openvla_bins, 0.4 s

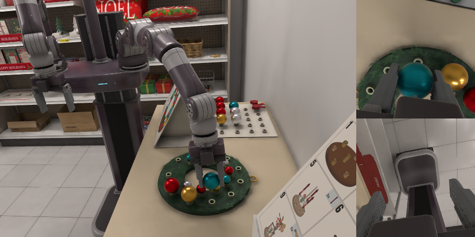R -427 -37 917, 8 88 46, -99 3 11, 94. L 95 179 739, 16 94 32, -98 11 16, 48. Base. Camera 616, -8 -88 -46

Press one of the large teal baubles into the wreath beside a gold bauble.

128 128 128 128 128 128 255 129 145 137 128 128 128 103 128 128 128
